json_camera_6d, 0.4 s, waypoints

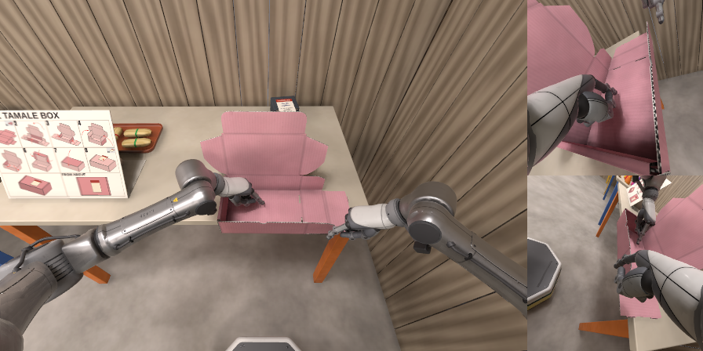R 257 181 658, 5 67 74, -93 -24 28, 0, tips 27 85 102, 32 119 131, 5 43 70, -11 40 63. L -67 104 769, 5 64 77, -88 40 -28, 0, tips 27 -85 102, 31 -114 134, 5 -44 71, -11 -41 63. Base. Head 0 49. Camera 1457, 0 -66 -75
{"right": {"position": [0.257, 0.181, 0.658], "rotation": [-0.365, 0.698, -0.616, -0.930, -0.241, 0.278], "gripper": 0.000, "thumb": [0.027, 0.085, 0.102], "index": [0.032, 0.119, 0.131], "middle": [0.005, 0.043, 0.070], "ring": [-0.011, 0.040, 0.063]}, "left": {"position": [-0.067, 0.104, 0.769], "rotation": [0.481, 0.656, -0.582, -0.875, 0.397, -0.276], "gripper": 0.000, "thumb": [0.027, -0.085, 0.102], "index": [0.031, -0.114, 0.134], "middle": [0.005, -0.044, 0.071], "ring": [-0.011, -0.041, 0.063]}, "base": [0.000, 0.000, 0.000], "head": [0.006, 0.852]}

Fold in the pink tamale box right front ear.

{"right": {"position": [0.256, 0.178, 0.661], "rotation": [-0.354, 0.706, -0.613, -0.934, -0.235, 0.269], "gripper": 0.000, "thumb": [0.028, 0.085, 0.102], "index": [0.032, 0.119, 0.131], "middle": [0.005, 0.043, 0.069], "ring": [-0.011, 0.040, 0.063]}, "left": {"position": [-0.066, 0.125, 0.792], "rotation": [0.491, 0.659, -0.571, -0.870, 0.406, -0.280], "gripper": 0.000, "thumb": [0.027, -0.086, 0.102], "index": [0.031, -0.119, 0.132], "middle": [0.005, -0.044, 0.070], "ring": [-0.011, -0.041, 0.063]}, "base": [0.000, 0.000, 0.000], "head": [0.006, 0.851]}
